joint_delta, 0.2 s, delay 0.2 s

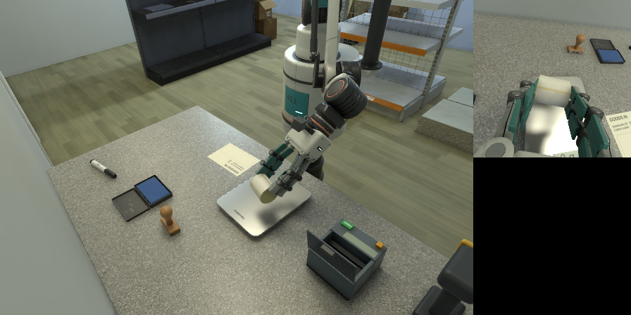R joints -45 47 156 -44 68 -111, 616 349 117, 72 -20 -66, -27 -96 0, 55. Torso joints 257. Camera 1007 738 625, -47 -63 -62, -77 63 -7

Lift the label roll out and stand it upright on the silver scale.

R507546566462495521490
